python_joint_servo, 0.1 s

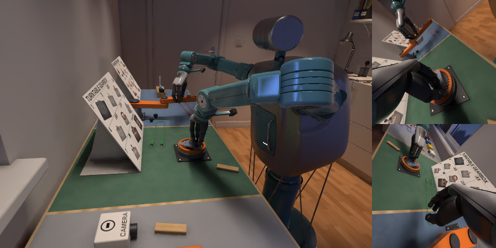R joints 119 74 -90 120 101 -61 -4, 501 -249 132, 0 0 -100, 63 78 0, 17, tips 15 31 125, 24 62 125, 6 63 125. L joints 134 42 -122 119 110 -33 -15, 476 82 68, 1 1 -100, -19 98 1, 16, tips 16 -30 124, 24 -62 124, 7 -61 125. Torso joints 129. Base. Camera 658 799 440, -17 -91 -38, -99 17 5
right.servo_j([2.076, 1.291, -1.564, 2.102, 1.761, -1.064, -0.078])
right.gripper.move(0.017)
right.move_thumb(0.015, 0.031, 0.125)
right.move_index(0.024, 0.062, 0.125)
right.move_middle(0.006, 0.063, 0.125)
left.servo_j([2.346, 0.725, -2.130, 2.080, 1.928, -0.576, -0.266])
left.gripper.move(0.016)
left.move_thumb(0.016, -0.030, 0.124)
left.move_index(0.024, -0.062, 0.124)
left.move_middle(0.007, -0.061, 0.125)
torso.move(0.129)
base.move(0.000, 0.000, 0.000)

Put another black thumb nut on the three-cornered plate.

right.servo_j([2.071, 1.290, -1.567, 2.096, 1.761, -1.060, -0.083])
right.move_thumb(0.015, 0.030, 0.125)
left.servo_j([2.109, 0.723, -1.865, 1.914, 2.116, -0.865, -0.761])
left.gripper.move(0.002)
left.move_thumb(0.016, -0.044, 0.120)
left.move_index(0.023, -0.059, 0.123)
left.move_middle(0.006, -0.056, 0.123)
torso.move(0.130)
